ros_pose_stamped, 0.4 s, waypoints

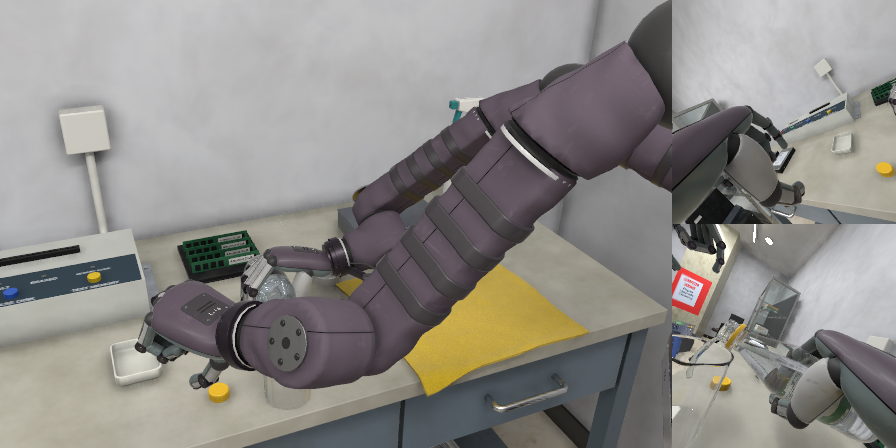R 782 -49 70, 44 54 -72, 68 33 65, 0, tips 15 25 136, 21 41 138, 5 32 135, -11 42 134, -28 59 121. L 726 207 202, 53 -13 -84, -81 20 -55, 33, tips 15 -7 140, 15 -77 140, 7 -35 79, -9 -32 70, -22 -32 62. Camera 330 684 682, 34 -82 -46, -92 -39 0
right_pose: {position: {x: 0.7817, y: -0.0493, z: 0.0699}, orientation: {x: 0.450, y: 0.812, z: 0.366, w: 0.065}}
right_gripper: {position: 0.0000}
right_thumb: {thumb_x: 0.0154, thumb_y: 0.0254, thumb_z: 0.1365}
right_index: {index_x: 0.0210, index_y: 0.0413, index_z: 0.1382}
right_middle: {middle_x: 0.0052, middle_y: 0.0320, middle_z: 0.1350}
right_ring: {ring_x: -0.0114, ring_y: 0.0416, ring_z: 0.1335}
right_little: {little_x: -0.0281, little_y: 0.0585, little_z: 0.1205}
left_pose: {position: {x: 0.7260, y: 0.2066, z: 0.2018}, orientation: {x: -0.593, y: 0.753, z: -0.224, w: 0.177}}
left_gripper: {position: 0.0333}
left_thumb: {thumb_x: 0.0147, thumb_y: -0.0074, thumb_z: 0.1395}
left_index: {index_x: 0.0151, index_y: -0.0766, index_z: 0.1404}
left_middle: {middle_x: 0.0066, middle_y: -0.0349, middle_z: 0.0795}
left_ring: {ring_x: -0.0091, ring_y: -0.0319, ring_z: 0.0702}
left_little: {little_x: -0.0221, little_y: -0.0318, little_z: 0.0624}

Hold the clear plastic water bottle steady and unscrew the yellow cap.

right_pose: {position: {x: 0.7827, y: -0.0515, z: 0.0758}, orientation: {x: 0.443, y: 0.820, z: 0.352, w: 0.088}}
right_thumb: {thumb_x: 0.0186, thumb_y: 0.0538, thumb_z: 0.1280}
right_index: {index_x: 0.0167, index_y: 0.0205, index_z: 0.1276}
right_middle: {middle_x: 0.0054, middle_y: 0.0306, middle_z: 0.1344}
right_ring: {ring_x: -0.0113, ring_y: 0.0413, ring_z: 0.1333}
right_little: {little_x: -0.0280, little_y: 0.0578, little_z: 0.1200}
left_pose: {position: {x: 0.7261, y: 0.2066, z: 0.2017}, orientation: {x: -0.593, y: 0.753, z: -0.224, w: 0.177}}
left_gripper: {position: 0.0337}
left_thumb: {thumb_x: 0.0147, thumb_y: -0.0073, thumb_z: 0.1395}
left_middle: {middle_x: 0.0066, middle_y: -0.0352, middle_z: 0.0794}
left_ring: {ring_x: -0.0091, ring_y: -0.0319, ring_z: 0.0703}
